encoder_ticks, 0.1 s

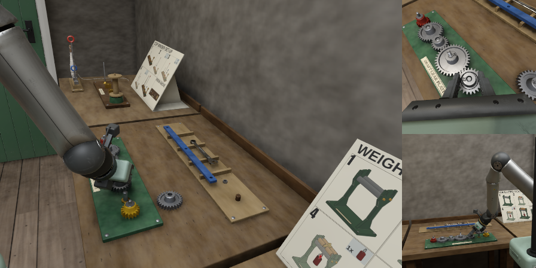R joints -80 41 -38 134 146 41 39, 373 382 45, 38 58 -72, 83 -55 0, 37. Torso joints 504. Base. Camera 267 -260 496, 43 79 -44, 89 -44 7
1143,2511,1618,3576,3707,2518,2493,37,504,0,0,2048

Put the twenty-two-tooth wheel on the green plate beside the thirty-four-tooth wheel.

1143,2503,1617,3577,3703,2512,2494,42,504,0,0,2048
